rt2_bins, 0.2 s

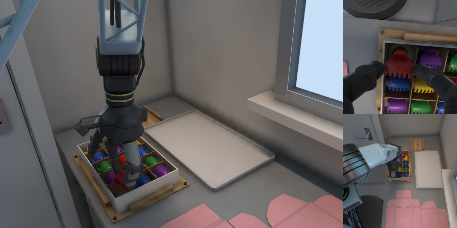R 479 7 91, -12 6 -99, 46 89 -1, 43, tips 0 -36 176, 30 120 161, 0 31 178, -30 119 162. Base. Camera 47 -392 527, 77 45 -46, 47 -88 -8

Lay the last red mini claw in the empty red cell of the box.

0 128 128 119 127 129 127 187 128 128 128 128 128 128 128 128 128 128 128 128 128 128 128
